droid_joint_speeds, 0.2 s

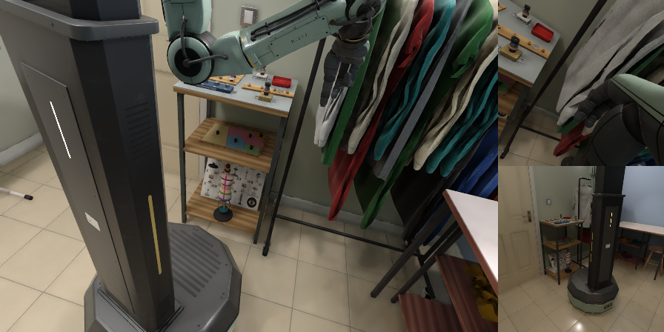R joints 65 1 122 36 -106 -56, 349 -290 969, 0 -1 -100, 99 11 0, 56, tips 20 17 149, 30 91 150, 8 94 150, -14 49 80. Torso joints 733. Base. Camera -347 -453 1209, 71 37 -60, 54 -83 13

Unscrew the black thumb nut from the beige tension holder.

[-0.43, -0.39, 0.37, -0.10, 0.17, 0.20, 0.57, 0.000, -0.007, 0.000, 0.000, -0.001, 0.000, 0.000, -0.004, 0.000, 0.000, 0.000, 0.000, 0.000, 0.000, 0.000, 0.00]
